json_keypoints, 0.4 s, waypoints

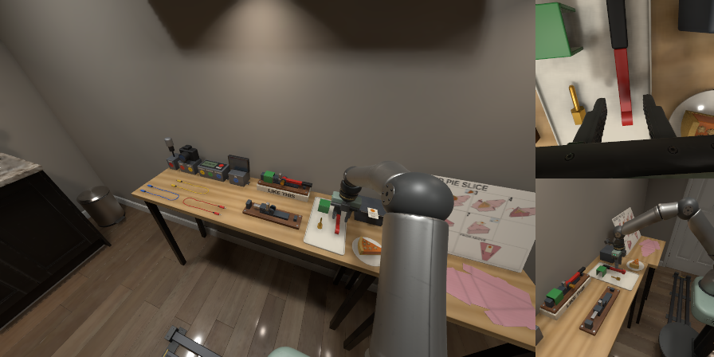R 631 63 64, -4 0 -100, -3 -100 0, 42. Camera 14 180 688, 75 28 -60, 35 -94 0
{"arm": {"points": [636.5, 63.3, 184.0, 632.1, 94.0, 64.0, 630.4, 31.8, 64.2]}}

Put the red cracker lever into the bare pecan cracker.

{"arm": {"points": [643.1, 62.4, 141.5, 638.7, 93.1, 21.5, 637.0, 30.8, 21.8]}}
